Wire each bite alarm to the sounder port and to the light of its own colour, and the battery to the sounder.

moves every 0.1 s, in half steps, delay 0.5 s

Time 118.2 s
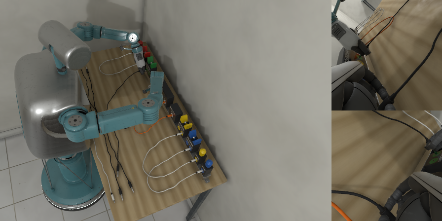C554 R526814496530591472468538587003t517533607i518557608m507544563e512742422 L502814551515599507460500592003t518467607i518443607m507455564e418762574

R512498503505496490500t501511495i502489493 L510502505503500488500t501489494i502509494
R516498505504496492500t501512494 L514500507t501488494i502510494m499500500e500494502
R518498505t501514493i503486491m500501499 L517498509502500496500t501486493i503513493m500500499e510492499
R520498505t502516491i504484489 L519496509t501485492i503515491
R520496505t502518490i504482487 L517496509t502483490i504517489m500500499
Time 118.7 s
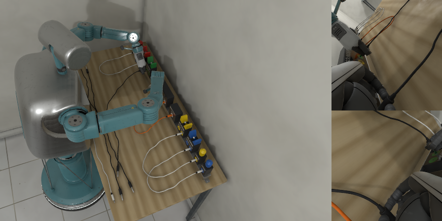C554 R527814497531591472468538587003t517533607i519557608m507544563e512742423 L503814551516598507460500592003t518467607i518443607m507455564e419762574

R524496507t502520489i504480485 L521496511t501481489i504519487
R529496508t502522488i505478483 L523496513t502479488i505521485
R529494508t502522487i505477482 L527494514t502478486
R526494506 L527494514
R522494505i505477481 L519492511i505521484
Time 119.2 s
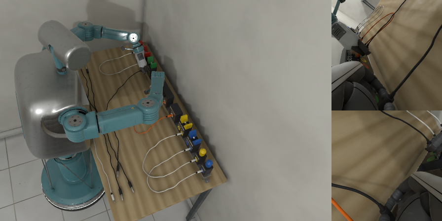C554 R529814498535590474467537587002t518534606i518557608m507545563e512742422 L506814553521598508461500592001t519465606i519443607m507456563e419762573

Rt503522485i505478483
hold
hold
L517492509
R522494505 L517492511
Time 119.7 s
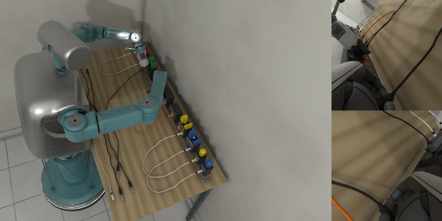C554 R532814499535590475466537586001t518536606i519558608m506545563e511744424 L508814554520598508462500592000t520464605i519442608m506455563e422762572

R524494505 L519492511
R526494504 L519492513
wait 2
R510496501e500486500 L508496506
R498500498 L498498498
R496500498 L496500498
hold
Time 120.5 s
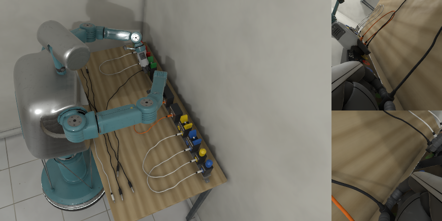C554 R532814499535590475466537586001t519536605i519558608m506545563e511744424 L508814554520598509462500592000t520464605i519442608m506455563e423762572

hold
hold
R498498500
hold
L498498498
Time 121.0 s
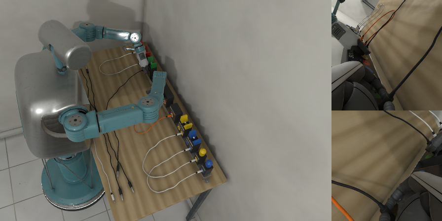C554 R532814498536590475467537587000t518536605i518558608m507545563e512742423 L508814554521597509461500592000t519464605i518442608m506455563e421762573

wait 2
Rt503517490i504482488 Lt502483490i504517489
Rt501506497i501493497 Lt500494497i501507497
Rt500499500i500501500 Lt500501500i500500501
Rt500499500 Lt500501500i500499500
Rt500499500i500502500 L498500500t501502500i500498499
Rt500498499i500502499 Li500498499
Rt500496499i499503499 Lt501504501i500497499
Rt500495499i499503499 Lt500504501
Rt501498501i500503500m500499502 Lt500502500i500498500m500500502
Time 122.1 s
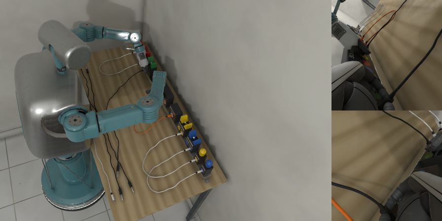C554 R532814498535590475468537587002t517535606i518558609m507545563e511742424 L508814554521597509461500592002t518465606i518442609m506455563e421762573

Ri500501500m500499506 Lt499500499m500501506
R500498500t500501501 L500498500t499499500m500500506
R492488502m500500506 L494486496m500500506
R484474501500502500500t500497500i500503500m500500506 L486470495500498500500t499503500i499497500m500500506
R475462487502506500500t500497500 L474462496500494500500
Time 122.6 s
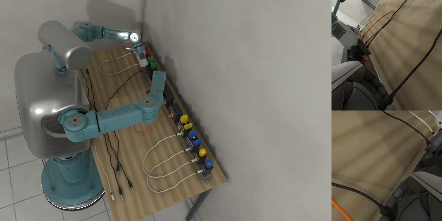C554 R531814498535590475468537587009t517530605i518563608m507545563e511742424 L507814554521597509461500592008t519470607i518437608m506455563e420762573

R474456467504512498500 L460460498500486500500
R482454435506526498500 L444458507500468500500
R493452410510540497500 L431456522498452500500
R502454400514550497500e512450391 L426458532498444500500
R510462401514552497500e504460392 L430462538498442502500
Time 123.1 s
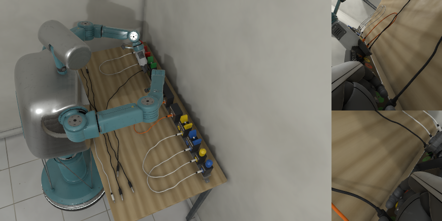C554 R529810498535590474469537587011t517529606i518565608m507544572e512740423 L505810553521597509460500591010t518471606i518435608m506456572e419761574

R516468405514552497500e496472402 L434468544498440502500
R521472407514552497500e490482404 L439470546498438500500
R523474409514552497500 L439472546498438500500
R525478410514552497500 L441476548498440502500
R527480410514552497500 L443478549498440502500
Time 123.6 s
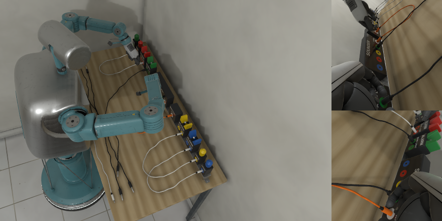C554 R526798478530591473499529596013t518528606i518567608m507544574e516728402 L489799558517597516429500571012t517473606i517434608m506456574e398754580

R527480408514552497500 L443478551498440500500
R529480406514552497500e467506418 L439480554498438500500
R530482404514552495500e461506420 L437482556500438502500
R534486400512550495500 L437484560500440502500
R534488398512548497500 L438486562500446500500
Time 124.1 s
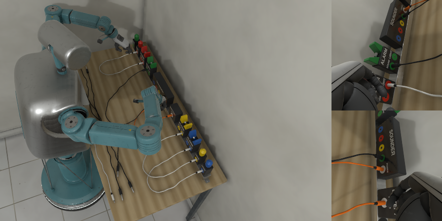C554 R532792454520594474544515588013t518528606i518567608m507544574e513725376 L472792571505598521403500523012t517473606i517434608m506456574e377744580

R531494410510536497500 L443494555498458500500e467492484
R526500428506524498500 L457500545500472500500e473494486
R517508453 L474508530500486502500
R511510475 L485512517500496502500
R505508490
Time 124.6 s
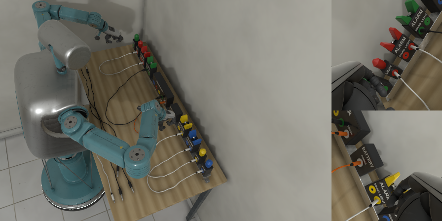C554 R540787428512597479580503560013t518528606i518567608m507544574e503727354 L456787586494598520405500468012t517473606i517434608m506456574e364737575

hold
hold
hold
hold
hold
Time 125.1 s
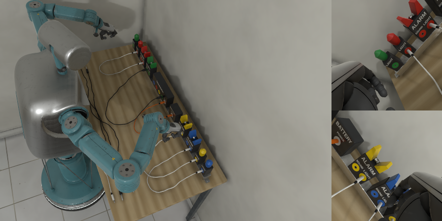C554 R544788414510598482588500547013t518528606i518567608m507544574e495733342 L447788594490598518412500452012t517473606i517434608m506456574e358735572

L502502500
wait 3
B497499500
B488496500
B476492500
B465488499
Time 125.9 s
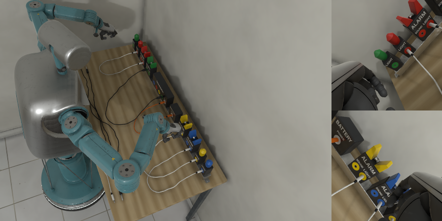C554 R544788414510598481588500548013t518528606i518567608m507544574e495733342 L447788594490598518412500452012t517473606i517434608m506456574e358735572

B455485499
B448483499
B443481500
B441480500
B442481499
B445482499
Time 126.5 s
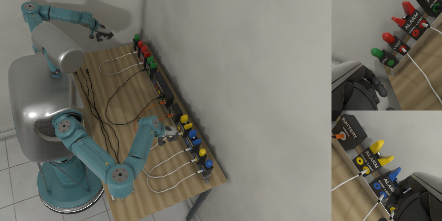C554 R537788408510598481588500548013t518528606i518567608m507544574e487733336 L440788588490598518412500452012t517473606i517434608m506456574e351735566

B451484499
B459486500
B469490500
B481494500
B493497500
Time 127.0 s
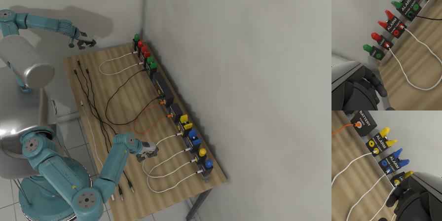C554 R513788385510598481588500547013t518528606i518567608m507544574e463733314 L416788566490598518412500453012t517473606i517434608m506456574e327735544

hold
hold
hold
hold
hold
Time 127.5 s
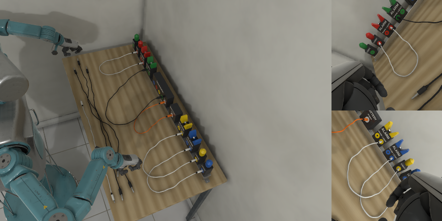C554 R496788371510598481588500547013t518528606i518567608m507544574e447733299 L400788551490598518412500453012t517473606i517434608m506456574e311735530

hold
R500522500 L498522500
R498546498 L496546500
R498574498500502500500 L496572500500502500500
R498592498500504500500 L496590500
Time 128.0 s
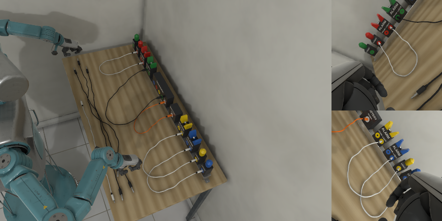C554 R497788371510598481588500547013t518528606i518567608m507544574e447733299 L400788551490598518412500453012t517473606i517434608m506456574e311735530

R500604500500504500500 L496604500500502500500
R500606500e519526519 L496608500
R500594500e519524523 L498594500500502500500
R498574500 L498574500
R498552500 L498550500
